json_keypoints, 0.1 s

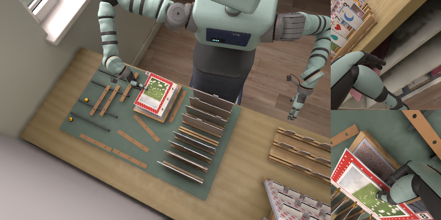R 396 -333 850, 20 97 -15, -5 -15 -99, 0, tips 12 32 104, 17 44 106, 3 45 106. L 287 383 721, -1 0 -100, -100 0 1, 81, tips 13 10 103, 18 -89 104, 3 -90 105. Base. Camera 839 -5 1832, -34 -19 -92, -26 96 -10
{"right": {"points": [371.7, -448.6, 868.0, 396.3, -331.0, 859.7, 395.3, -334.0, 839.7], "thumb": [12.3, 31.6, 104.4], "index": [17.2, 44.1, 106.0], "middle": [3.3, 44.7, 105.7]}, "left": {"points": [287.8, 383.2, 840.8, 236.8, 382.8, 721.1, 337.4, 382.9, 720.5], "thumb": [12.7, 10.3, 103.3], "index": [17.8, -89.0, 104.3], "middle": [3.4, -89.5, 105.2]}, "base": [0.0, 0.0, 0.000]}

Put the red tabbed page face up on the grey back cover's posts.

{"right": {"points": [371.8, -448.2, 858.5, 396.4, -330.6, 850.3, 395.4, -333.6, 830.1], "thumb": [13.8, 44.6, 99.6], "index": [16.7, 35.3, 102.9], "middle": [3.2, 39.9, 103.6]}, "base": [0.1, 0.0, 0.000]}
